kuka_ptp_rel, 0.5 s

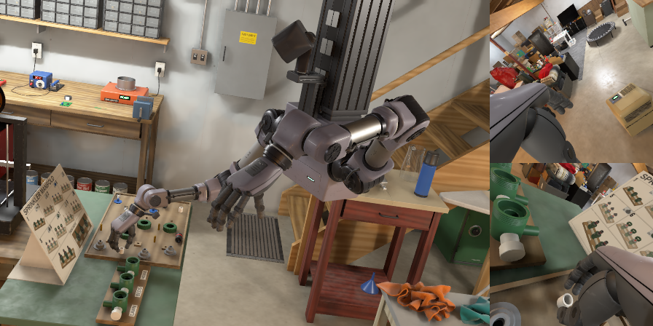R joints 6 27 78 39 -49 -21, 496 -447 36, 0 0 -100, 98 18 0, 26, tips 15 26 125, 22 68 126, 5 68 125, -11 41 66, -27 37 59. L joints -23 143 74 -26 44 166, 592 425 634, 0 0 -100, -100 0 0, 96, tips 15 12 123, 26 -105 124, 5 -106 125, -16 -106 122, -40 -102 103. Torso joints 792. Base. Camera 1176 1268 1148, -53 -77 -36, -85 51 16

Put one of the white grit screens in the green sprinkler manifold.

R: PTP_REL {A1 0.24, A2 -0.19, A3 -0.67, A4 0.09, A5 0.31, A6 -0.44}
R: GRIP(11.9)
R: SET_thumb({thumb_x 0.1, thumb_y 3.3, thumb_z 0.0})
R: SET_index({index_x -0.6, index_y -4.7, index_z 0.2})
R: SET_middle({middle_x 0.0, middle_y -3.5, middle_z 0.1})
